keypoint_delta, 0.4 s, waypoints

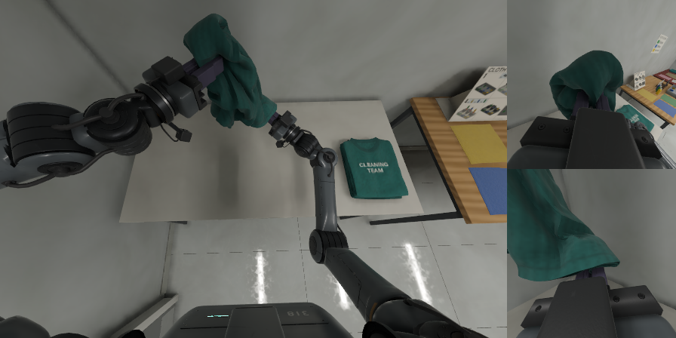R 32 493 426, -76 -21 62, 63 0 78, 7. L -81 239 320, 59 8 80, 81 0 -59, 14. Base. Camera 914, 0 93 36, 100 0 0

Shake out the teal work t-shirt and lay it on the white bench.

R550440490511528522509528512 L489508497495524500504524493
